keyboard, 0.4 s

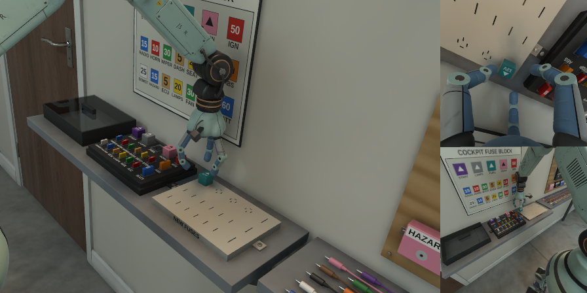R 8 484 880, 0 100 0, -71 0 71, 64, tips 0 -40 146, 35 20 146, -34 20 146. Base. Camera 552, 5 44 90, 99 -11 0

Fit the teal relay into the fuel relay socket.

> f5
